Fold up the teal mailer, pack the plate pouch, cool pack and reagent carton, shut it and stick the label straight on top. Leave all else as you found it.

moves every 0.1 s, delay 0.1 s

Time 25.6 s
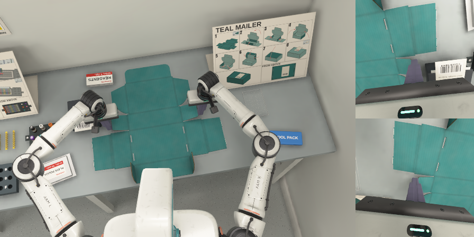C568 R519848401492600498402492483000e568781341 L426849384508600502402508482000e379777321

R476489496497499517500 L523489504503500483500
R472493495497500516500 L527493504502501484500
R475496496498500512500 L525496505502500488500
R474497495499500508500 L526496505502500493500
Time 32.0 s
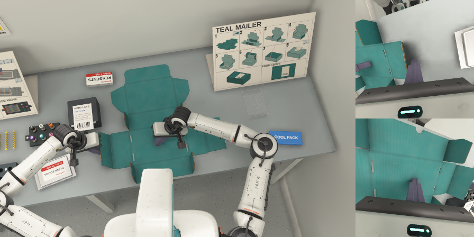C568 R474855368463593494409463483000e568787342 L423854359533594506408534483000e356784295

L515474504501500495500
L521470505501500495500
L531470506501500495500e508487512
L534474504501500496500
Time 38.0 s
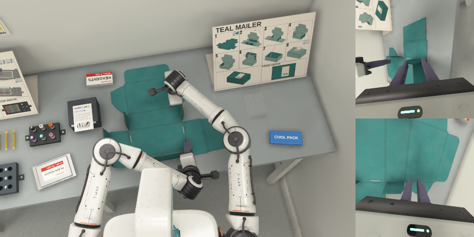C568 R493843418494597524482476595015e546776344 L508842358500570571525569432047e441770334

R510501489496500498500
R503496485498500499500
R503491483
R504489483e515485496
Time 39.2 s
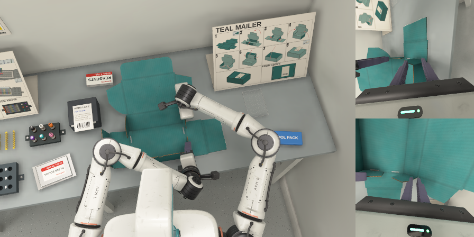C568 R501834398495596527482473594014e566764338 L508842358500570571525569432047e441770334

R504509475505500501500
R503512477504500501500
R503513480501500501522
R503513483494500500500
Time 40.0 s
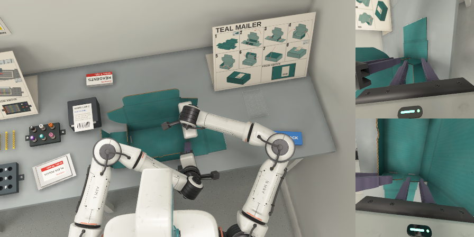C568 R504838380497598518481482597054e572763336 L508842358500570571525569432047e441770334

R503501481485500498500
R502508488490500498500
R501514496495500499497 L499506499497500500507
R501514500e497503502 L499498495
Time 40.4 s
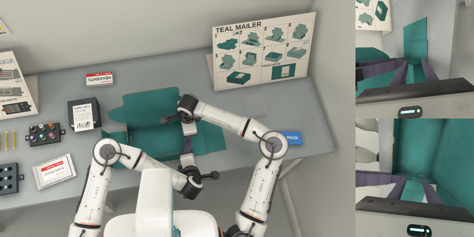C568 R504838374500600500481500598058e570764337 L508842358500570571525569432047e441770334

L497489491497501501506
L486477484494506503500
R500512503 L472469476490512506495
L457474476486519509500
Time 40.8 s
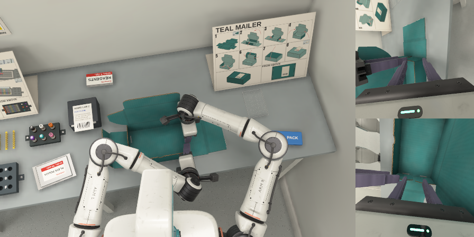C568 R505838373500600500481500598055e570764337 L506837353502573568521566428054e437766333

L447484479483524511492
L442490480482527511500
L441492480483528510496
L440497483487529508500
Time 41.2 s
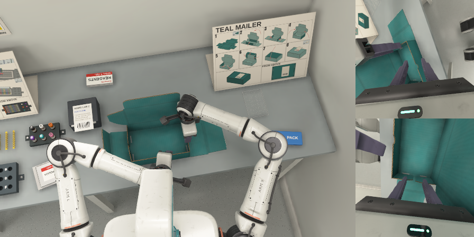C568 R505838373500600500481500598055e569764337 L481827341511589545481546413042e397763328

L438503485490531506495
L438506486492532505500
L438508486494532504496
L438508487494532503500e446525436
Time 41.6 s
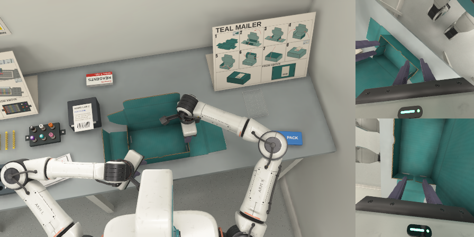C568 R505838373500600500481500598055e569764337 L458827335519594527444533424037e371773313

L439509489494532503497e458521437
L443514500497532501500e471521444
L448521514499530498500e482520457
L462527532502523495500e492516478
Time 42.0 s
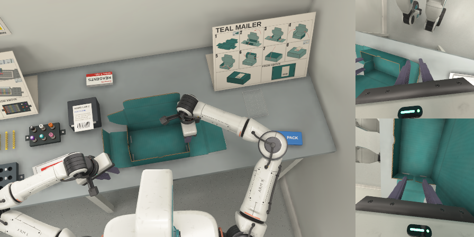C568 R505838373500600500481500598055e569764337 L433831331526596511414528457030e352783286

L476528547504516493500e499510498
L485524552504509496500
L490518549502503499500
L495511535501500500500
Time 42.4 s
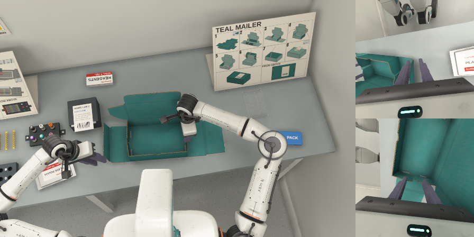C568 R504838374500600500482500598055e569763337 L420843350537593506409537482030e352789287

L498506520
L499503510
hold
hold
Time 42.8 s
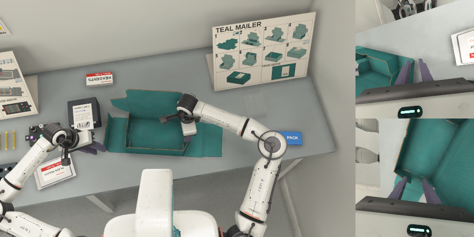C568 R504838374500600499482500598055e569764337 L419845357537593507409538482030e353790290

hold
L503502496497506509500
L506501491495513517500
L510500494498516523500
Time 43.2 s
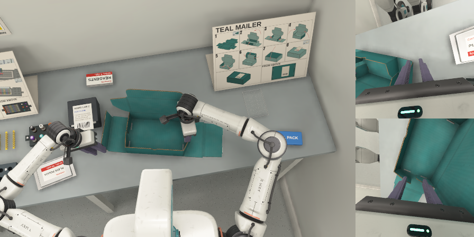C568 R504838374500600499482501598055e569764337 L419845356529596503405529487030e354789292

L510499502501516523496
L507499515502510516500e524487532
L504500526501503507490
L502501529500500503500
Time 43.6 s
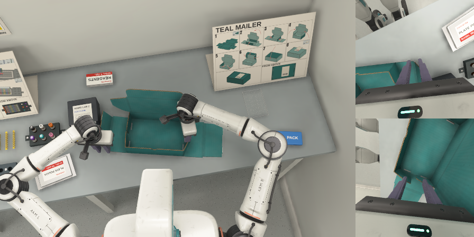C568 R504838374500600500482500598055e569764337 L423844360502600500400502505020e366784310

L503501525500500502480
L503501515
R501511500 L501501506
hold
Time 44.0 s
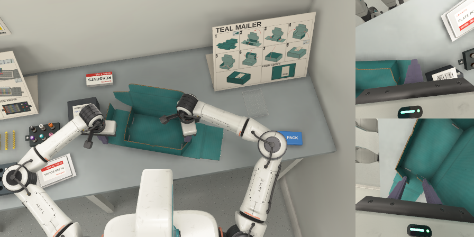C568 R504839374500600500482500598056e569764337 L423844367500600500400500505000e370783315

hold
L501501498500499500500
L502501493500497500500
L503501487500495500500
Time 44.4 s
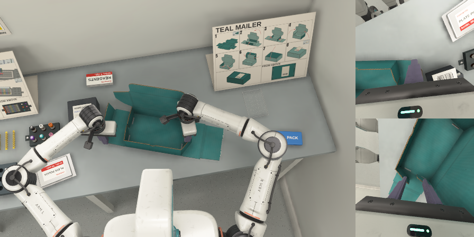C568 R504839374500600500482500598056e569764337 L424844365500600500400500503000e370784314

L504501483500494500500
L505501480500492500500
L507500478499491499500
L508500477499492499500
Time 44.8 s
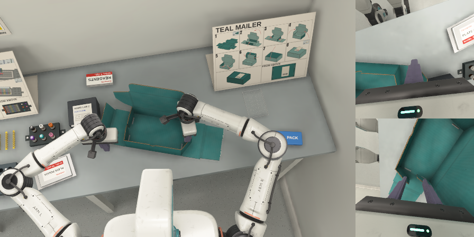C568 R504839374500600500482500598056e569764337 L426844358500600501400500493000e367784312

L508501478499492500500
L507501483499493500500
L505501488499495500500
L503501494
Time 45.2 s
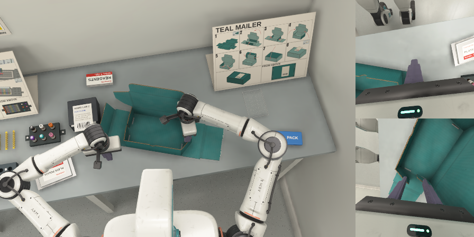C568 R504839374500600500482500598056e569764337 L429844349500600500402500482000e366784310

hold
L500501501500500500500
hold
hold
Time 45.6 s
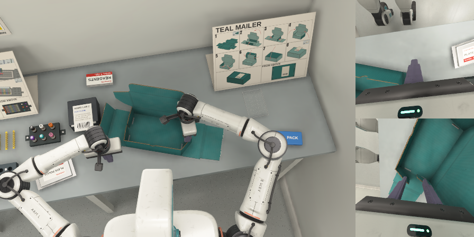C568 R504839374500600500482500598056e569764337 L429845348500600500402500481000e365784309

L503504520500511494500
L507507539500522489500
L507510545499524489500
L507512544500520491500e515506516
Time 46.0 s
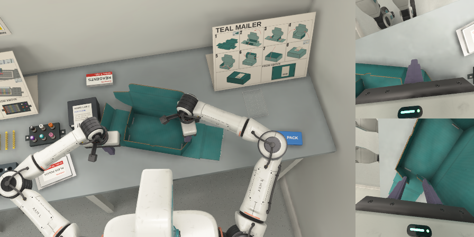C568 R504839374500600500482500598056e569764337 L431846358510599499401510501000e366786311

L508515544501513494500
L507517540
L505519525
L502517509
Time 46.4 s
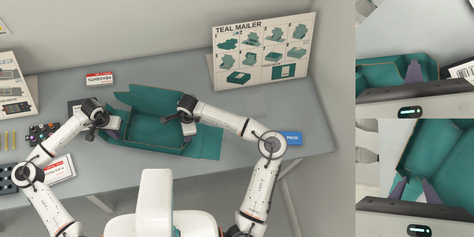C568 R504839374500600500482500598056e569764337 L434853375517598496403517517000e374789319

L501511498501499500500
L501505493500497500500
L502505484499494500500
L503506476499491500500
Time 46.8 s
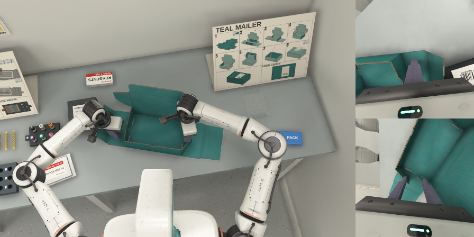C568 R504838374500600500481500598055e569764337 L434855374517599499402517512000e373791318

L505506471498489500500
L507506468498489499500
L509506467498488499500
L510506467497488499500
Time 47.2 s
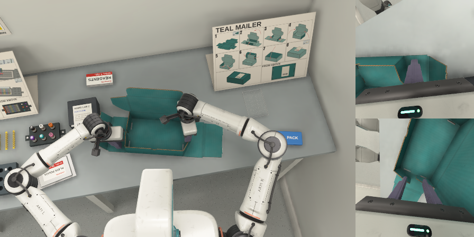C568 R504838374500600500480500598055e569764337 L436855362517598503402517496000e367791312

L511506470497489499500
L511506474498490500500
L509506479498493500500
L507504485498495499500
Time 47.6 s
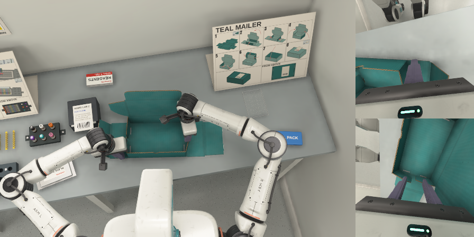C568 R504838374500600500480500598055e569764337 L440855353516599505403517483000e365791310

L505496491
L502484496498500500510
L499468506499501500507
L496459513499501500512e504480504
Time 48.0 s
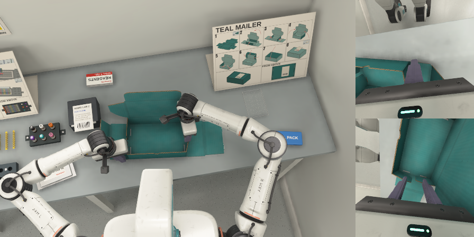C568 R504838374500600499481501598055e569764337 L441850350517599504404517480000e365790309

L492456516499501499500e503479502
L487459515500501498522
L473473511501500495500
L461490507501500493517
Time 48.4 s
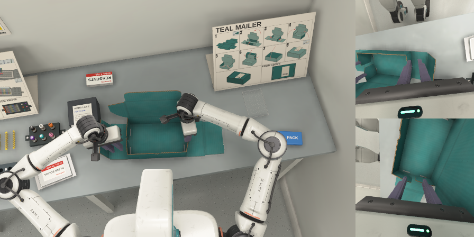C568 R504838374500600499481501598055e569764337 L434831356521598504404521481028e364782307

L460505505501500492500
L469512505501500493500
L482510503501500496500
hold
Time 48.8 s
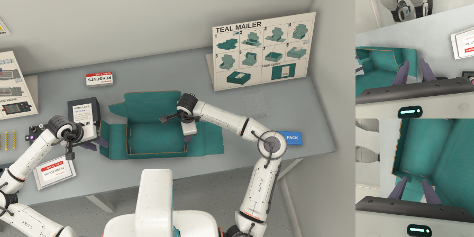C568 R504838374500600499481501598055e569764337 L421833358530595506407531482040e357786297

L500501501
hold
hold
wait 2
L501502501
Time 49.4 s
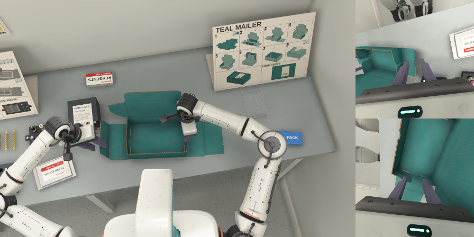C568 R504838374500600499481501598055e569764337 L420834358531595506407531482040e356786295

hold
hold
hold
L502509507500508500492
L505518511500514500480
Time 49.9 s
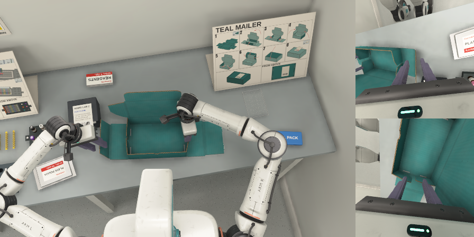C568 R504838374500600499481501598055e569764337 L421834358530595506407531482040e356786295

L507525509499510500500
L508526504500503500460
L505517502
L502506501500500500500
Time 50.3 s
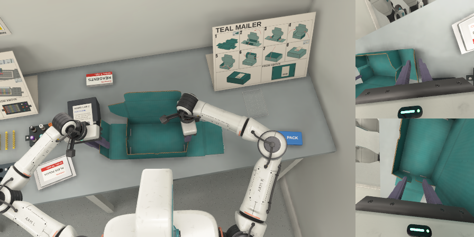C568 R504838374500600499481501598055e569764337 L423843360531595502405531495017e358790300

hold
L503499501500500500500
L504494501500500501500
Re500505502 L506489502500500503500e504490507
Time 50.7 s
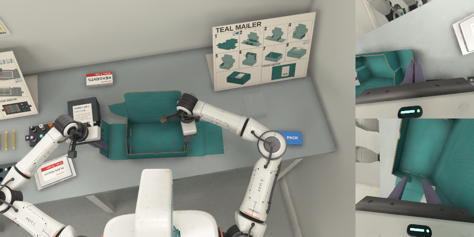C568 R504838374500600499481501598055e569764337 L423845360530595502405530495002e358790300

L509484502500500505500
L511481502500500506500
L514480502500500507500
L515481502500500507500
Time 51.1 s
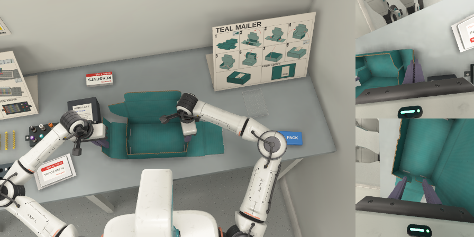C568 R504838374500600499481501598055e569764337 L426837361520598501402520495002e364784307

L510488502500500504500
hold
hold
L510493502500500504500
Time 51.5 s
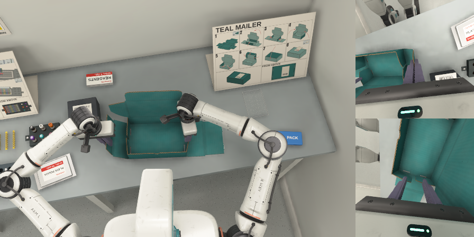C568 R505838374500600499481501598055e569764337 L430833361514599501401514495002e366782310

L520486502500500508500
L526485502500500510500
L527488503500500510500
L527492503499500509500e534481521
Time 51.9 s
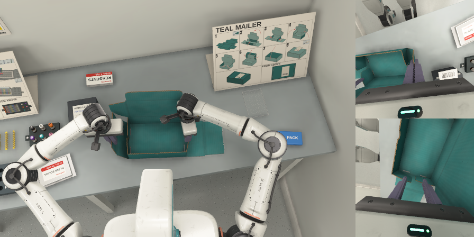C568 R505838374500600499481501598055e569764337 L438828361502600500400502495002e378775321

L526495502500500508528e532476515
L516498502e520484508
L506499501500500501500
hold
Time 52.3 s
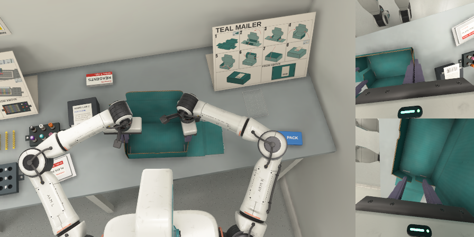C568 R505838374500600499481501598055e569764337 L446825362491600500401491495002e387769325

hold
hold
L497499502500500498514
L481488503500500490500
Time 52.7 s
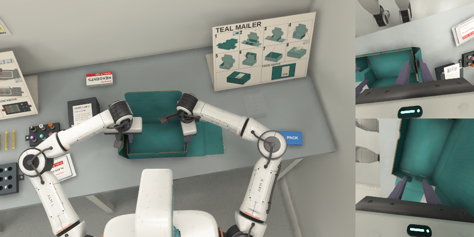C568 R504838374500600499481501598055e569764337 L446825362492600500400492495040e387769324

L463478504500500481500
L451485505500500479500
L450503507501500482500
L460526508501500486500
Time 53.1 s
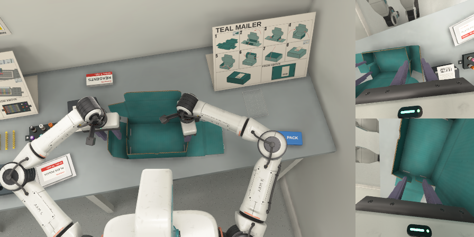C568 R504838374500600499481501598055e569764337 L432819363514599501401514495044e370773313

L472543508500500489496
L479548507500500491500e484522480
L483543506500500492500e488517483
L489530504500500495500
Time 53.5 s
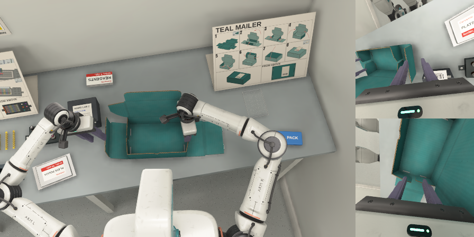C568 R504838374500600499481501598055e569764337 L418834365532595502406533495044e359785301

L494517503500500498500
L498509502
hold
hold
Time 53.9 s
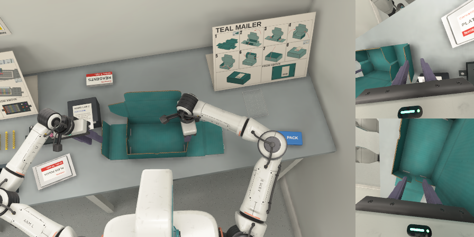C568 R504838374500600500481500598055e569764337 L414841366538592502408538496040e357788297

hold
L501493502
L499480502
L496467502
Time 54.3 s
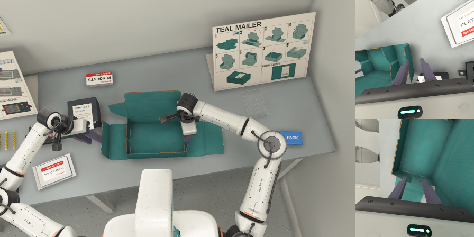C568 R504838374500600499481501598055e569764337 L414839366538592502408538496040e357788298

L491464501
L488471501500500500500
L487481501
L491491501
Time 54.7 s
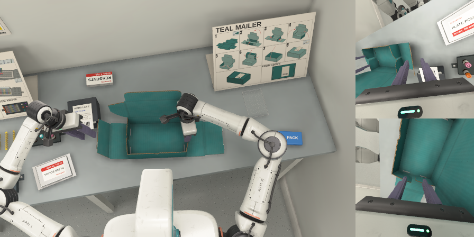C568 R504838374500600499481501598055e569764337 L410825366538593502407538496040e357784298

hold
hold
L500501501
L499503500500500500460
L493516497500500499500
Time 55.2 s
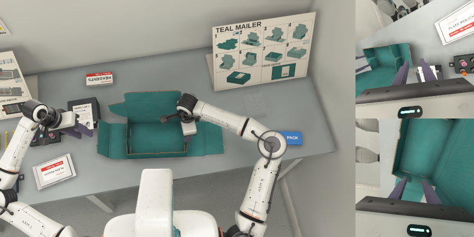C568 R504838374500600499481501598055e569764337 L408824366538593502407538496040e357783298

L489531494500500498500
L500543495500500496500
L516549498500500494500e495513493
L527548501500500494500
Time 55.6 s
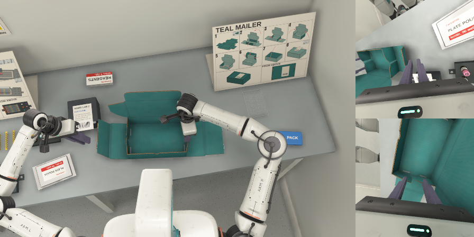C568 R504838374500600499481501598055e569764337 L408838363542591502409542496004e355788293

L532542502500500495500
L530529502500500497500
L523516502500500498500
L517506502
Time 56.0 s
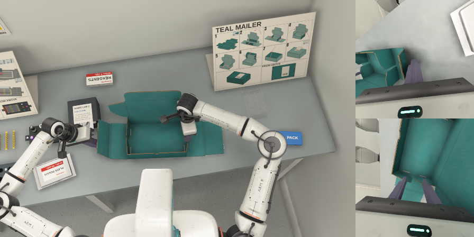C568 R504838374500600499481501598055e569764337 L420854364548588502412548496000e356793295

L513502502
L509499502
L506497501
L505492501500500499500
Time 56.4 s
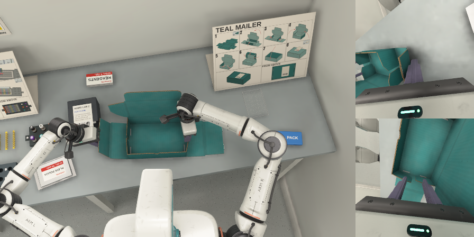C568 R504838374500600499481501598055e569764337 L425854364548588502412548496000e357794297

L505488501500500497500
L508486501500500495500
L512485501500500494500
L515485502500500491500
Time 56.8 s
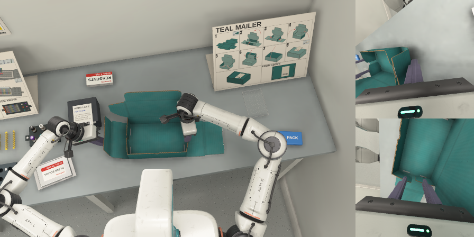C568 R504838374500600499481501598055e569764337 L428849364553585503415553496000e357793297

L516486502500500489515
L514489502500500489500
L513492502501500489530
L513495502501500490500
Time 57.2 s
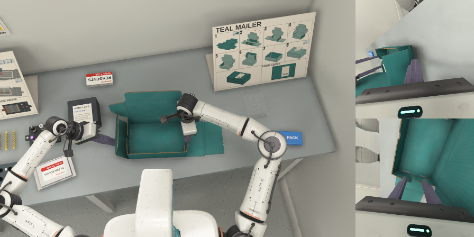C568 R505838374500600499481501598055e569764337 L435843365567575503425567497021e356795296

L513496502500500492521
L513495502499500495500
L514493502500500497507
L516493502e503496506
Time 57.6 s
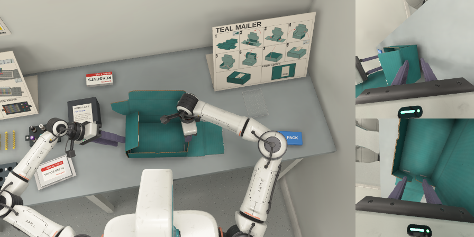C568 R505838374501600499481501598055e569764337 L440840365572569503431572497048e357796296

L517494501500500499500e503496506
L515498501e503497506
Le503500505
L507503501
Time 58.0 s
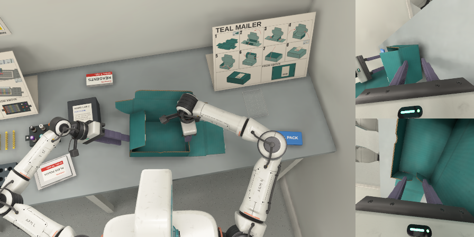C568 R505838374501600500482500598056e569764337 L444838365573568504432573497047e357795298

hold
hold
L503508501500500502500
L500512500499500503500
L498515500499500505500
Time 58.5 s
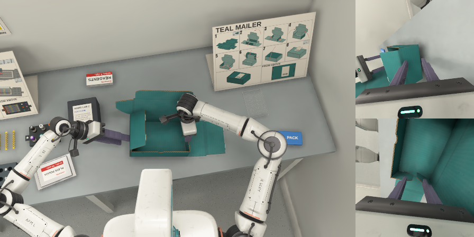C568 R504838374500600500482500598056e569763337 L443838365573568504432573497048e357795298

L497516500499500507500
L497514500499500508500
L496513500500500508500
L498509500500500506500
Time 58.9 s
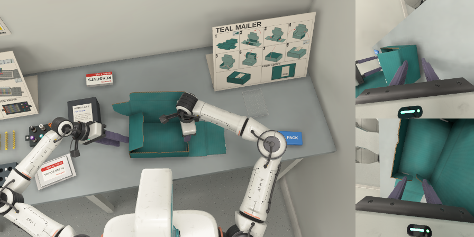C568 R504838374500600499481501598055e569764337 L441843365567574504426567496048e358795299

L498505500499500505496
L491501500499500507500
L481500500499500510492
L473499500499500512500
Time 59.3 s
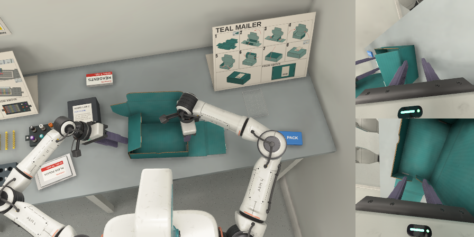C568 R504838374499600499481501598055e569764337 L439845365561579503421561496048e358794299

L470499499499500512500
L472500500500500510500
L477501500500500508500
L487501500
